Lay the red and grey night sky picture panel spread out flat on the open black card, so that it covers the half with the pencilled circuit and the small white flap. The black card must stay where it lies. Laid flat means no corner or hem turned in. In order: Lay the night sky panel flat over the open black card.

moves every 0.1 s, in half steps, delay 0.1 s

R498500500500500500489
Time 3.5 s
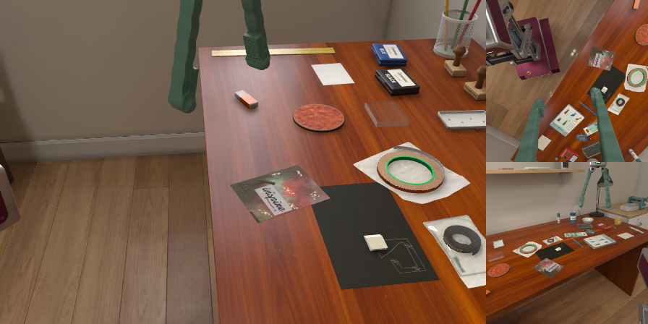C537 R496555360500600500563500578096e424437349

R502510514504502496500
R509526531509506489478
R517542548512508483500
R523556562518510478489
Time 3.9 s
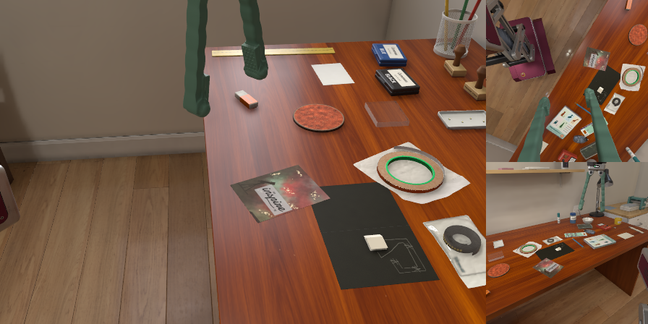C537 R498559364505600504565493576073e424437349

R526564570521512474500
R526566570521514474488
R526564570521514474500
R526566568521514472494
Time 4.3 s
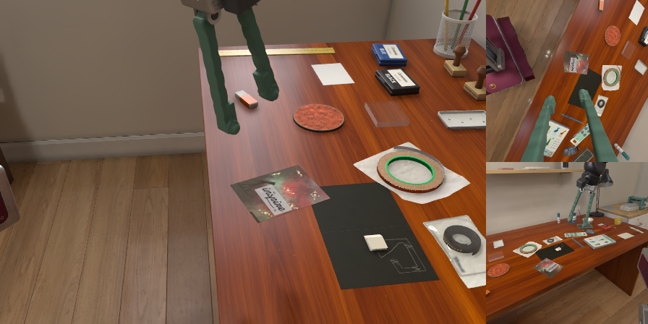C537 R504573378524596517568471567050e431441352

R526568568521514472500
R525568566523512471500
R525568564523512471500
R525568562523514473500e609604468
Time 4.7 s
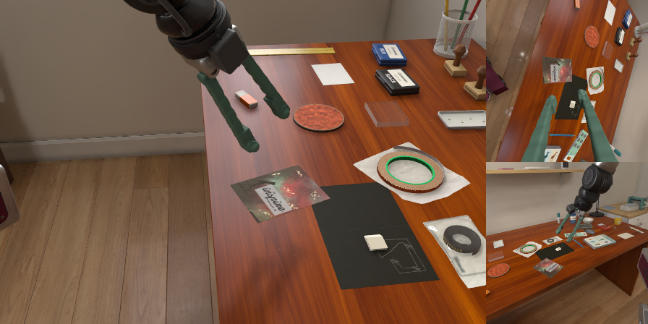C537 R510588392545585528566448554044e447451350

R523572564523514473500e609620482
R521574562523512471500e603636487
R520578552523512471500
R517582546523514471500
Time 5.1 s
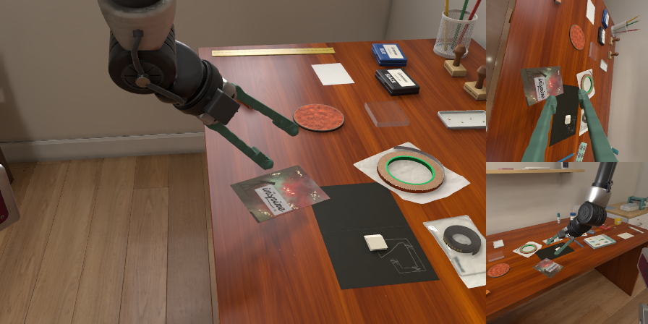C537 R516605404563569534558428538044e467473351

R512570535519512476500
R504554520514508482500
R501532508509504489500
R500512504505502493500
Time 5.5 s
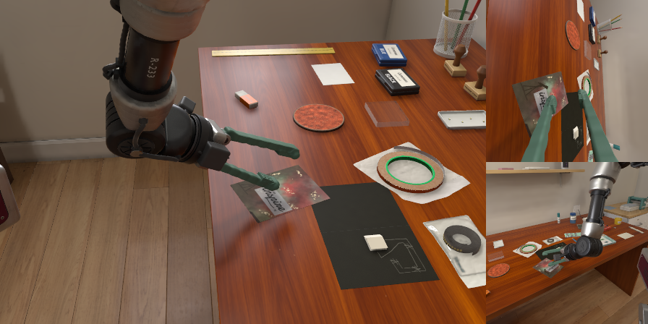C537 R518619410575555536549416524044e480502355

hold
hold
hold
R498498502
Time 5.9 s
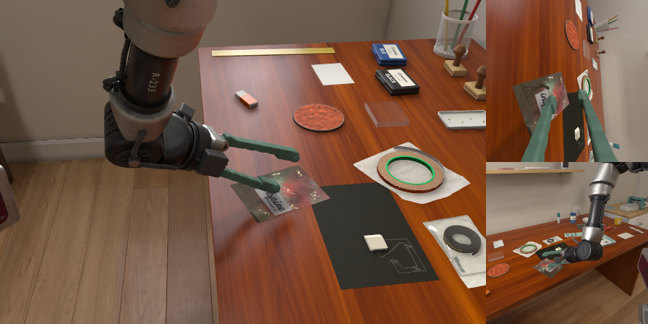C537 R518619410577553537548415523044e481506355

hold
R496496504
hold
hold
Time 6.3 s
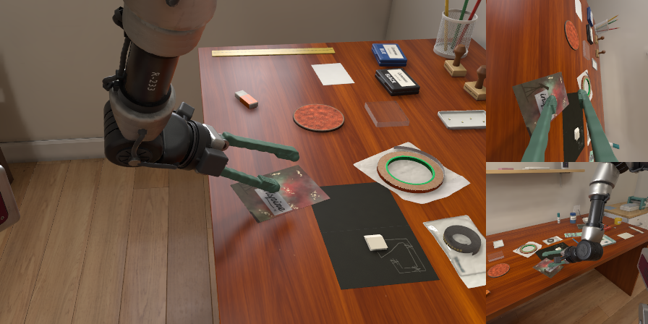C537 R518619410577553537548415523044e481506355

hold
R498502502
R498506502
R498510502
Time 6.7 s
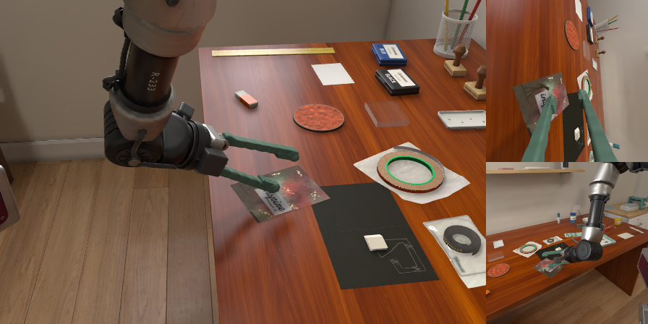C537 R518620410577553537548415523044e481506355

R498512502
R498510502
R498510502
R498510500
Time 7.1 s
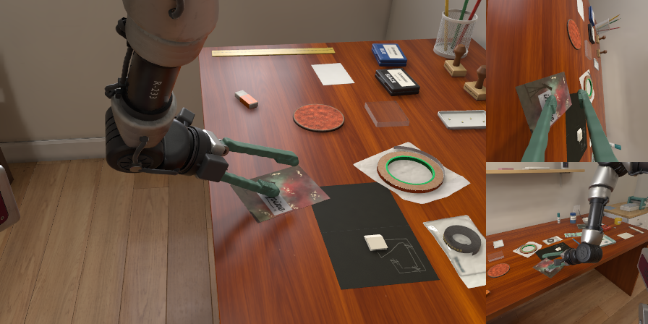C537 R518622410577553537547415523044e481509355

R498498500
hold
hold
hold
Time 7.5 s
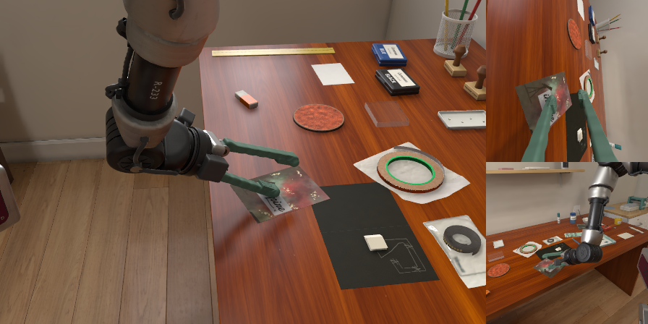C537 R518622410576553537548415523044e481509355

hold
hold
hold
R498504502
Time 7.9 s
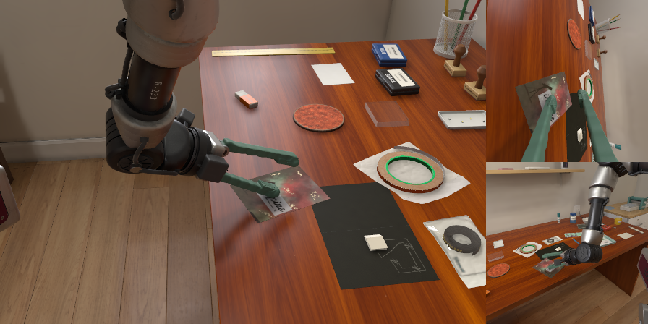C537 R518622410577553537548415523044e481509355

R496508502
R488510501
R476508501
R458506499498502502500
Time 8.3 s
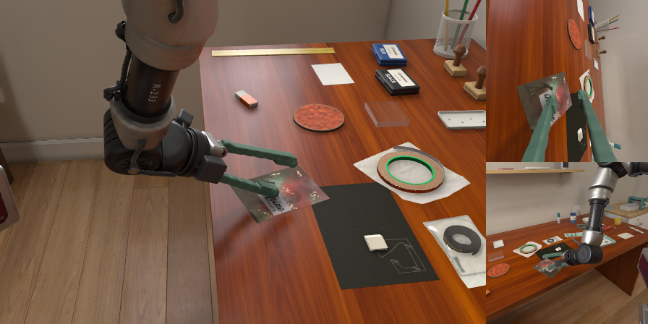C537 R517622410577552537547415523043e481510355

R447506496498506502500
R437506497500516502500
R433506493500526502500
R439506493500532500500
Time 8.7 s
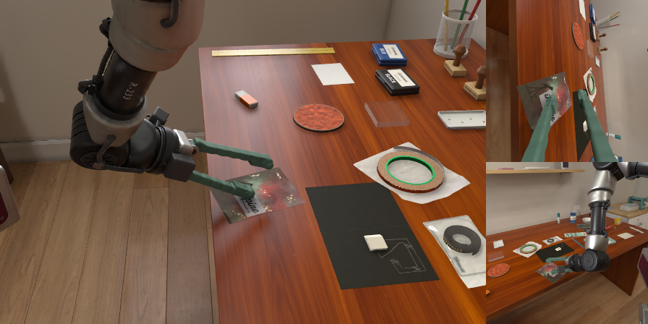C537 R506622409579553530549415519043e481512359

R453506493500534500500
R467506496500530502500
R477506496500522502500
R486506500500512500500
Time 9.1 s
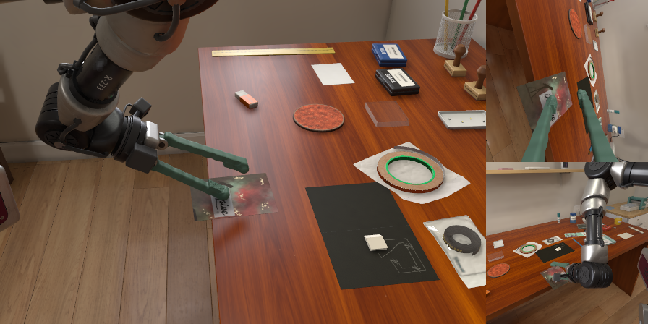C537 R498622407584553511552415507043e480521368

hold
hold
R492484501
R484466500
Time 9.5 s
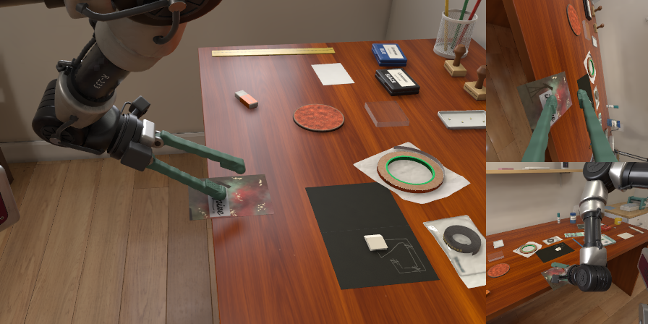C537 R497622407584553509552415506044e480522369

R455464497
R425480494
R415506495
R421534495e487538550
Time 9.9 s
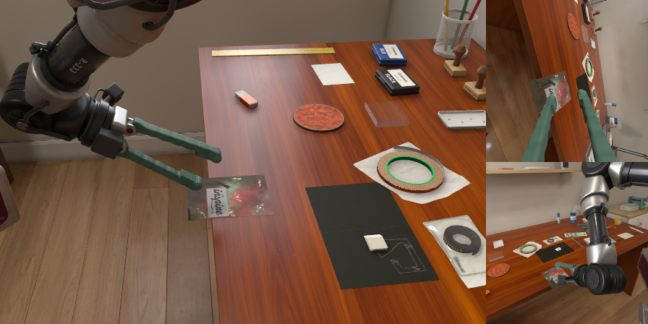C537 R486616406584553510553415506044e479519371

R451554497e477524565
R486558504e488520534
R519546504e503510494
R541524504
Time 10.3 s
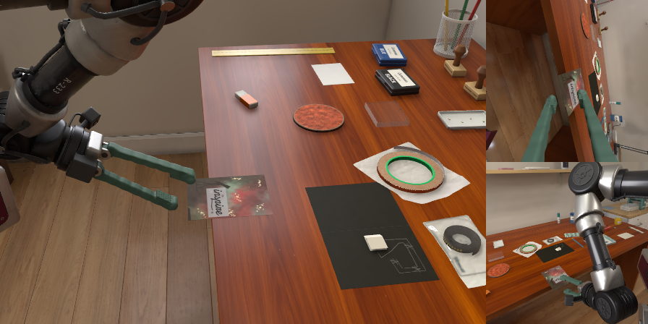C537 R478627405585552510552415506044e474529385

R539500506
R525482507500500502475
R513462505
R504454502500500500465
